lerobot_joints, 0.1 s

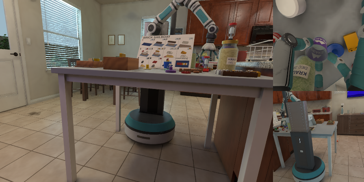R joints -71 44 97 6 46 100, 215 509 915, -11 -8 -99, 83 -56 -4, 41, tips 0 -30 146, 105 -34 136, 16 22 146, -16 24 147, -105 -34 136. Torso joints 759. Base. Camera 1585 298 888, -94 -28 -21, -30 95 3
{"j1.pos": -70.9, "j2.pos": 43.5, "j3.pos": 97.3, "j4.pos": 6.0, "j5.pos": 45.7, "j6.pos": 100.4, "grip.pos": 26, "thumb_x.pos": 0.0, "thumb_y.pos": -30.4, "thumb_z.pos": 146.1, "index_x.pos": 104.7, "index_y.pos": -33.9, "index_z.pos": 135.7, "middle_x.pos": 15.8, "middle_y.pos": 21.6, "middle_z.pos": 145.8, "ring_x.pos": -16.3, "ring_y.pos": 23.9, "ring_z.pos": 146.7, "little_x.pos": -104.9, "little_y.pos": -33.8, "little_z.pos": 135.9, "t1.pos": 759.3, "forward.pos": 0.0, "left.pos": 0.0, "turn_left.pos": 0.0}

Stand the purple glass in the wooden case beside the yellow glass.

{"j1.pos": -69.7, "j2.pos": 39.2, "j3.pos": 96.4, "j4.pos": 5.7, "j5.pos": 50.9, "j6.pos": 101.8, "grip.pos": 17, "thumb_x.pos": 0.0, "thumb_y.pos": -22.6, "thumb_z.pos": 143.1, "index_x.pos": 98.7, "index_y.pos": -31.9, "index_z.pos": 139.7, "middle_x.pos": 12.5, "middle_y.pos": 17.4, "middle_z.pos": 143.9, "ring_x.pos": -13.2, "ring_y.pos": 14.9, "ring_z.pos": 143.6, "little_x.pos": -98.9, "little_y.pos": -31.8, "little_z.pos": 139.9, "t1.pos": 759.3, "forward.pos": -0.2, "left.pos": -0.1, "turn_left.pos": 0.0}
